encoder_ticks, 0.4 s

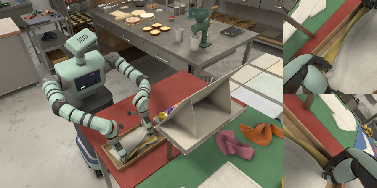R joints 108 34 -96 50 -108 66 -154, 730 -113 870, -14 0 -99, 99 -1 -14, 0, tips 13 34 104, 18 45 105, 3 46 104. L joints 87 30 -44 64 91 -115 84, 658 93 877, -34 -3 -94, -94 -7 34, 60, tips 12 -3 104, 18 -75 105, 3 -76 105. Torso joints 153. Base. Camera 1368 -371 1828, -66 43 -62, 59 80 -7
3276,2439,954,2616,815,2801,290,0,13,34,104,18,45,105,3,46,104,3035,2386,1551,2772,3085,738,3008,60,12,-3,104,18,-75,105,3,-76,105,153,0,0,2048

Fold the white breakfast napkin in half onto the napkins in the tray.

3276,2439,954,2616,815,2801,290,0,14,42,101,18,39,103,3,44,103,3024,2397,1547,2812,3101,721,3041,60,12,-3,104,18,-76,105,3,-76,105,153,0,0,2048
